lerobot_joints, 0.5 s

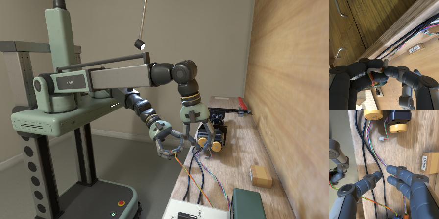R joints 13 97 251 8 -84 -14, 758 -294 949, 23 9 -97, 97 1 24, 8, tips 0 -13 145, 12 12 147, -12 13 147. L joints -38 81 156 -14 -22 -104, 681 -291 901, 74 -46 -50, 67 61 43, 0, tips 0 9 129, 12 -9 131, -12 1 129. Torso joints 599. Camera 813 -854 1224, -30 92 -27, 95 31 0
{"right_j1.pos": 12.6, "right_j2.pos": 96.6, "right_j3.pos": 250.6, "right_j4.pos": 8.1, "right_j5.pos": -84.5, "right_j6.pos": -13.7, "right_grip.pos": 7, "right_thumb_x.pos": 0.0, "right_thumb_y.pos": -13.0, "right_thumb_z.pos": 145.3, "right_index_x.pos": 11.5, "right_index_y.pos": 12.3, "right_index_z.pos": 146.9, "right_middle_x.pos": -11.5, "right_middle_y.pos": 12.7, "right_middle_z.pos": 147.0, "left_j1.pos": -37.8, "left_j2.pos": 81.4, "left_j3.pos": 156.0, "left_j4.pos": -14.3, "left_j5.pos": -22.0, "left_j6.pos": -103.6, "left_grip.pos": 0, "left_thumb_x.pos": 0.0, "left_thumb_y.pos": 8.6, "left_thumb_z.pos": 129.0, "left_index_x.pos": 11.5, "left_index_y.pos": -9.2, "left_index_z.pos": 131.5, "left_middle_x.pos": -11.5, "left_middle_y.pos": 0.6, "left_middle_z.pos": 129.1, "t1.pos": 599.3}

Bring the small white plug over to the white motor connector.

{"right_j1.pos": 12.3, "right_j2.pos": 94.7, "right_j3.pos": 254.8, "right_j4.pos": 12.3, "right_j5.pos": -82.3, "right_j6.pos": 6.9, "right_grip.pos": 7, "right_thumb_x.pos": 0.0, "right_thumb_y.pos": -13.5, "right_thumb_z.pos": 145.5, "right_index_x.pos": 11.5, "right_index_y.pos": 12.3, "right_index_z.pos": 147.0, "right_middle_x.pos": -11.5, "right_middle_y.pos": 12.6, "right_middle_z.pos": 147.0, "left_j1.pos": -40.6, "left_j2.pos": 81.1, "left_j3.pos": 156.7, "left_j4.pos": -31.3, "left_j5.pos": -26.2, "left_j6.pos": -108.7, "left_grip.pos": 0, "left_thumb_x.pos": 0.0, "left_thumb_y.pos": 2.6, "left_thumb_z.pos": 125.0, "left_index_x.pos": 11.5, "left_index_y.pos": -0.9, "left_index_z.pos": 127.3, "left_middle_x.pos": -11.5, "left_middle_y.pos": 3.2, "left_middle_z.pos": 127.0, "t1.pos": 599.3}
